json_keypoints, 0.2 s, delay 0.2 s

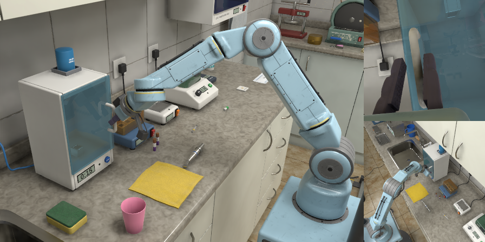R 673 236 195, 71 2 -71, -3 100 0, 24. Base. Camera -1 979 724, 44 -76 -47, -86 -52 3
{"arm": {"points": [588.6, 234.0, 279.7, 674.0, 214.1, 194.9, 672.8, 258.0, 194.8]}, "base": [0.0, 0.0, 0.000]}

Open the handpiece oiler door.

{"arm": {"points": [591.1, 231.4, 280.1, 676.4, 219.2, 195.5, 675.6, 247.2, 195.3]}, "base": [0.0, -0.1, 0.000]}
